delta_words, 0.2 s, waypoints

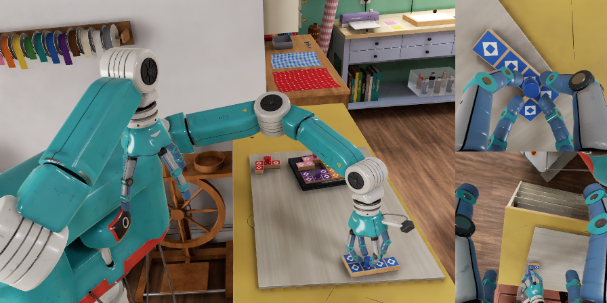R -168 395 577, 0 100 0, 56 0 83, 126, tips 0 -73 123, 72 0 123, 0 72 123, -72 0 123. L 275 713 662, 6 98 -19, 11 -19 -97, 29, tips 0 21 123, 21 0 123, 0 -21 123, -21 0 123. Base. Camera 770, -5 51 86, 100 9 0

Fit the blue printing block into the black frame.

R left 1 tipaway 0 L right 1 down 9 tipaway 0 close 14t500493501i492500500m500508500r508500500 B500500500
